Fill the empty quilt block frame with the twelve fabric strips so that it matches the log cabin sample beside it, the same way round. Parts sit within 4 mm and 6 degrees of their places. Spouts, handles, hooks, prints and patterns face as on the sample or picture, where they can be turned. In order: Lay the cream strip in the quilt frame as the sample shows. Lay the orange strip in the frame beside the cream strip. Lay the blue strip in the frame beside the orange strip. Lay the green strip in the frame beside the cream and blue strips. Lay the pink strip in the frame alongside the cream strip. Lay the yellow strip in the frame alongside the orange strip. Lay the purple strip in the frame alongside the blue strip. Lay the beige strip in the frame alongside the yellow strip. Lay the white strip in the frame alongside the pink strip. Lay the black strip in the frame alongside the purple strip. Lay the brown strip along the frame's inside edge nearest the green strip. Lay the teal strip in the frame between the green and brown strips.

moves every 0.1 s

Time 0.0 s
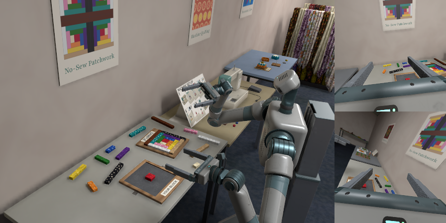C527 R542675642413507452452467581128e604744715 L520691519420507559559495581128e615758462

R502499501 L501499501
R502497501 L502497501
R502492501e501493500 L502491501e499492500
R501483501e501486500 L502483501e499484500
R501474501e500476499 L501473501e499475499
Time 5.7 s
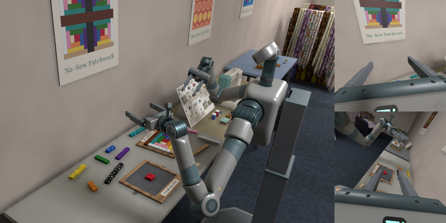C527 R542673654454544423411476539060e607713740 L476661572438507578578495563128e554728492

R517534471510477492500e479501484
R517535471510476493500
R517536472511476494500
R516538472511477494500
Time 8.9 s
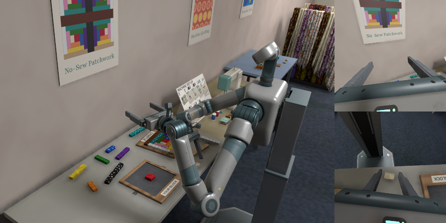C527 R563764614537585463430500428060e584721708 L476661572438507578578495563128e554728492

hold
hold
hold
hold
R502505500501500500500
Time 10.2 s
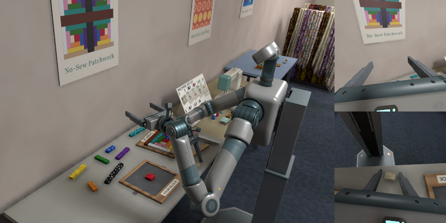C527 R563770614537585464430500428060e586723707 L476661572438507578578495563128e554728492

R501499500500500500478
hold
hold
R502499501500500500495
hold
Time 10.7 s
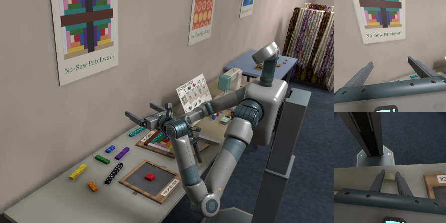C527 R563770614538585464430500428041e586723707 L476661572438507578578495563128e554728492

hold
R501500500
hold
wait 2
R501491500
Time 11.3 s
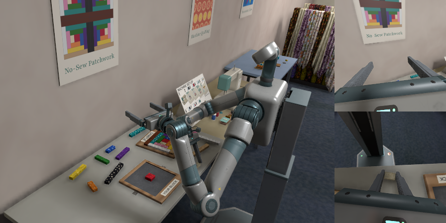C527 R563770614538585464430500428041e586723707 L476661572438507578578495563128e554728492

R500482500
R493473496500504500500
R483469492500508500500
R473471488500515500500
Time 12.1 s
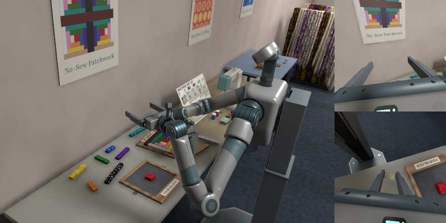C527 R548756607526586455412501452041e580718705 L476661572438507578578495563128e554728492

R461490484499526501500
R462492484499526501500
R461493485499526501500
R462494485500526501500
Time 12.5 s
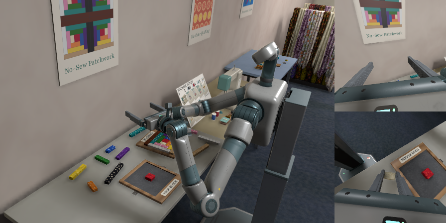C527 R536754602512585449402501478041e579718701 L476661572438507578578495563128e554728492

R461494485500526501500
R461494485500527501500
R461495486500527501500
R461496486500526501500
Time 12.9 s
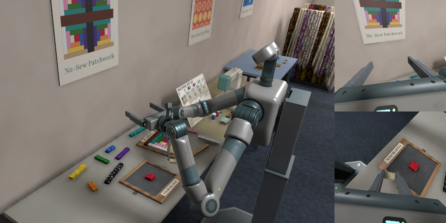C527 R524753597497586448400500507041e577718697 L476661572438507578578495563128e554728492

R461498487500526501500
R460499486500526501500
R460500487500526501500
R460501486500525501500
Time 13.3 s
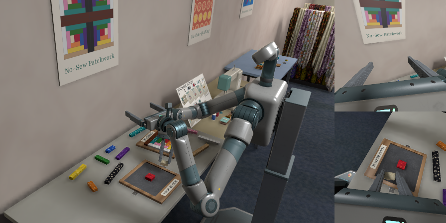C527 R511753592482586451406500535041e574718690 L476661572438507578578495563128e554728492

R461504487500523501500
R465509489500519501500e495503471
R472514490500513501500
R482517494500508501500
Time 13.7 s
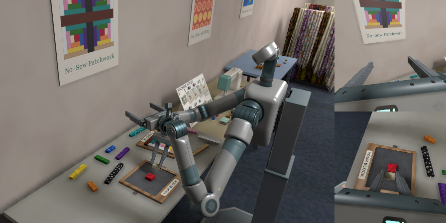C527 R500756588473586456415500552041e572718681 L476661572438507578578495563128e554727492

R491517497
R497514499
R500509500
R501505501
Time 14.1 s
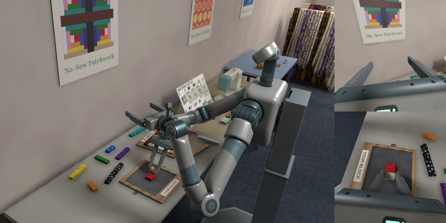C527 R498760588472585456416500554041e573720679 L476661572438507578578495563128e554727492

hold
hold
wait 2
R501502499499500500500
R501506499
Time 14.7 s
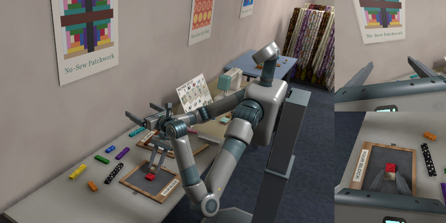C527 R498761588472585456416500554041e573720679 L476661572438507578578495563128e554727492

R501512499
R501515500
R501514500
R500511499
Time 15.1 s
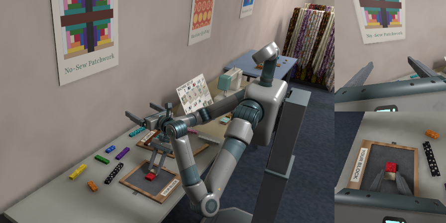C527 R498765587472585456416500554041e575722678 L476661572438507578578495563128e554727492

R500507499
R501504499
hold
hold
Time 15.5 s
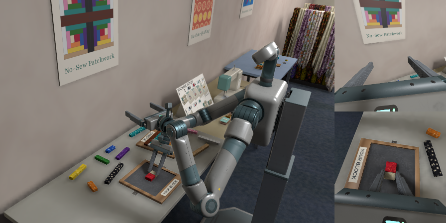C527 R498767587472585456416500554041e575723678 L476661572438507578578495563128e554727492

R501500500500500500510
R501500500500500500507
hold
hold
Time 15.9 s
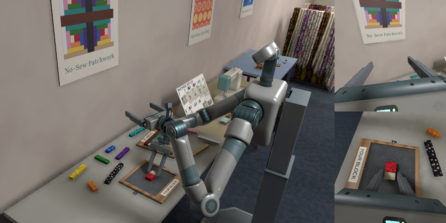C527 R498768587472585456416500554051e575723678 L476661572438507578578495563128e554728492

hold
hold
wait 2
R501491501 L498502500499498499460
R501481502 L492505498498495498460
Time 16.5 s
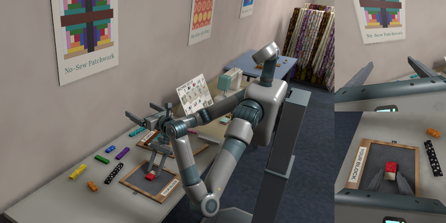C527 R498768587472585456416500554048e575723678 L476661572438507578578495563128e554727492

R502469508500502500500 L483510496496490497465
R504460516500504500497 L474514494494486496500
R506454531499510500500 L464519492493483494500
R508452544499516500500e503493532 L457523491492480492500
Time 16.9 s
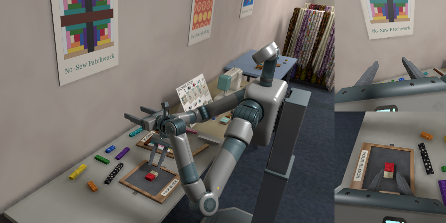C527 R498757591470585457418500557045e573719682 L469665570429514569569495572088e552725491

R509453555499521500500e508497536 L456527491492478491500
R511456559500523500500 L459529492492477490500
R511460562500525501500 L465530494492477489500
R511463563500526501500 L470531495493477489500
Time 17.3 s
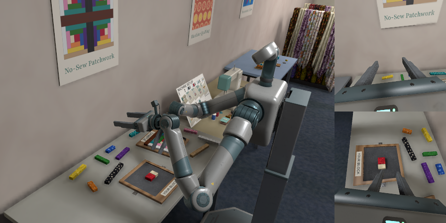C527 R500743608460585464434500575045e576718694 L455674568417527549550495587088e545720492

R512466564500526501500 L476532496494476489500
R512468565500526501500 L481533496494476489500
R512469566500526500500 L485534496495476488500
R512470567500526500500e509481539 L487535495496477488500
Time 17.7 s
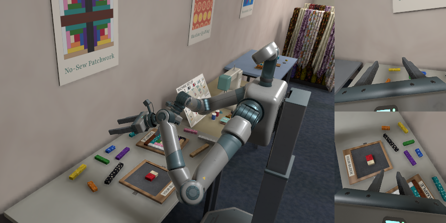C527 R503733628451584477457500590045e580717705 L447685566412541525525496597088e536717497

R513471568500526500500e508468548 L486536495497477488500e475497528
R514472570500526501500e509457555 L483538494498477487500e475490522
R515472571500526501500e511454555 L480540494498477487500e474483517
R515473572500526501500e514452554 L477541494499477487500e474479515
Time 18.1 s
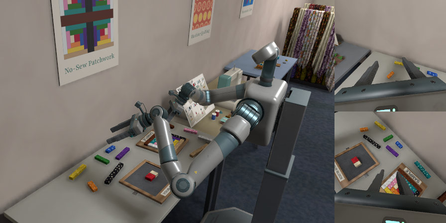C527 R507724650445583491484500599045e582706721 L442698564415553502500496600088e528715504

R515473572500525501500e517450551 L476543493500477487500e475480516
R516474573500524500500e521453548 L475545493501477487500e476481519
R517475574500523500500e524460543 L475548494501478487500e476480521
R517475574500522500500e527459541 L475551495502478488500e477481521
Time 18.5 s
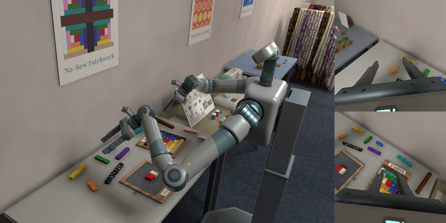C527 R510717670444583504508500600045e588692737 L434710562424563484478497597088e520708509

R517476574501521501500e529465537 L475556495503478488500e478481522
R517477574501520501500e531471534 L475560496504478488500e479483524
R518478573501519500500 L475564496504480489500e480485525
R518479574500517500500 L477567497504482491500e483487524
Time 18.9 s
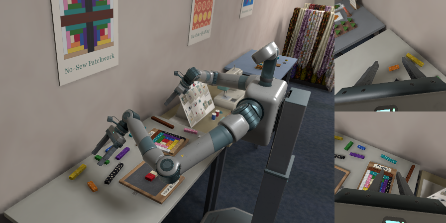C527 R514710694446582517531500595045e598682748 L426729561439573470454499589088e513703516

R517479574500515500500 L481567498504486493500e486490521
R517481574500513500500 L485564499503491496500e491498519
R518482573501510500500 L490555499502495498500
R518483571501507501500 L495546500
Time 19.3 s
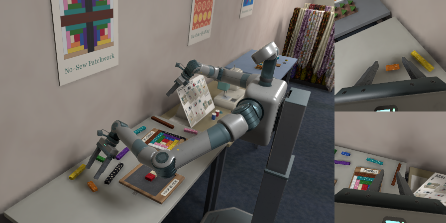C527 R519703720450583526547500588045e610678757 L419752560451579463441500580088e510701522

R516485564501504501500 L498534501
R513488554 L501526501
R510492541 L501517501
R507495529 L501511500
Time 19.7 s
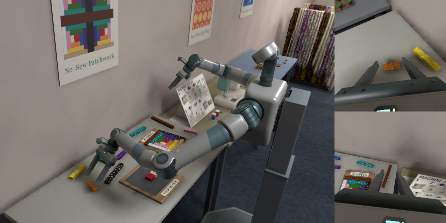C527 R523699738450582528550500587045e622675763 L418762560451579463440500580088e511705523

R505497516
R503498508500501500500
hold
hold
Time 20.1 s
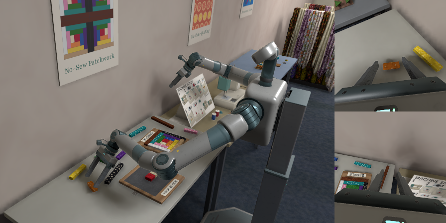C527 R524699742451582529550500586045e625675764 L418763560451579464440500580088e511705523

hold
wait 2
L502497500
hold
hold
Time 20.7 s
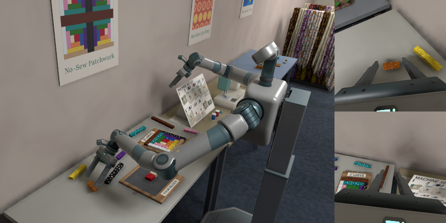C527 R524699742451582529550500586045e624675764 L418763560451579464440500580088e511705523

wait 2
L502505500
L502511500
L502516500501499500500
L502516500
